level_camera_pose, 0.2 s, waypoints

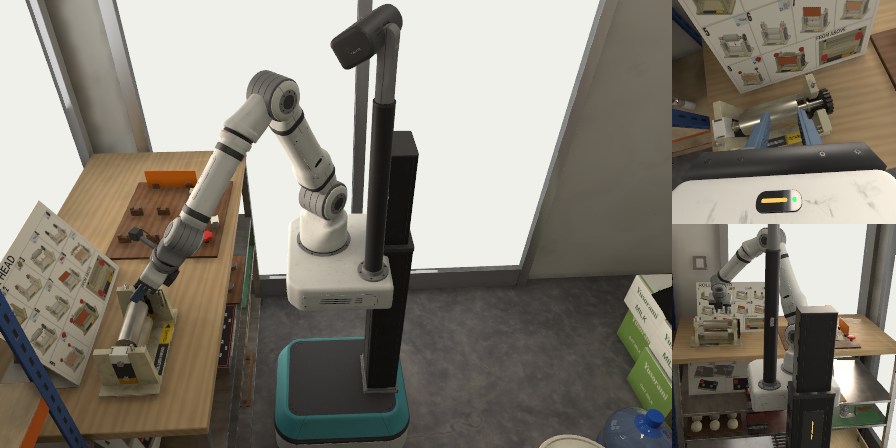R -466 910 886, -62 79 3, 12 6 99, 38. Base. Camera 1099, 0 62 78, 100 -1 0
R384728471438579503512506599038 B500500500

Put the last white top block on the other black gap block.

R386728489436576508524509597038
